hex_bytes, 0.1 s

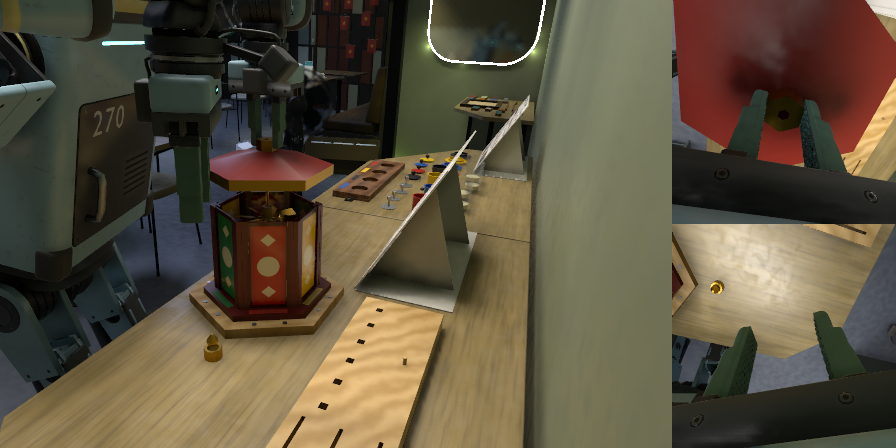R -133 158 448, -1 100 -1, 13 -1 -99, 50. L -108 166 785, 0 100 0, 93 0 -37, 29. Base. Camera 468, 2 37 93, 100 -4 0

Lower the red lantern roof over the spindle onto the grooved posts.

8008008008008008008BD8067FD820800800800FFF800800800
